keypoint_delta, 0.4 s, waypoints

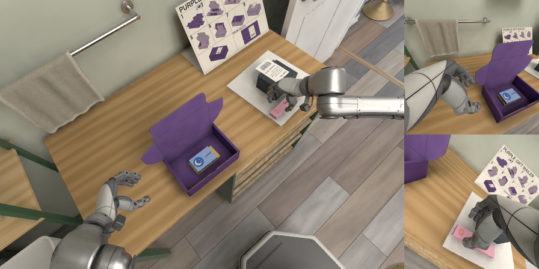R 229 747 488, 0 100 0, -69 0 73, 53, tips 13 16 134, 25 86 135, 7 85 135, -11 86 131. L -230 623 147, 47 82 32, 57 0 -82, 49, tips 13 -18 134, 25 -83 135, 7 -84 135, -11 -85 132. Base. Camera 1627, -8 89 44, 100 9 0

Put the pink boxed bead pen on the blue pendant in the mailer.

R500553500503501498497500504t500499500i500500500r500500500 L499500500t500499500i500501500m500500500 B500500500
